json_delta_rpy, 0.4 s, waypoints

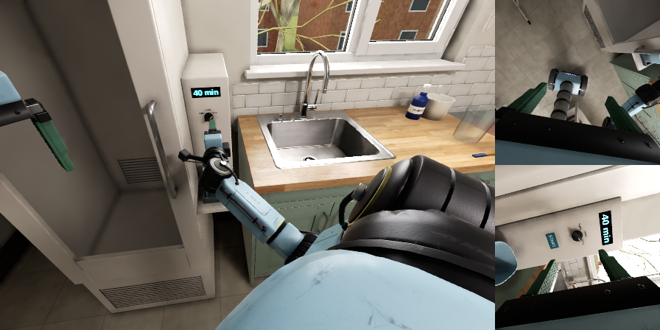R 539 -506 1106, 71 -71 1, 0 2 100, 77. L 419 -50 1285, 0 0 -100, 0 -100 0, 110. Camera 73 -69 1463, 48 -63 -61, -80 -60 0

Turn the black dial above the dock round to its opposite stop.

{"done": true}
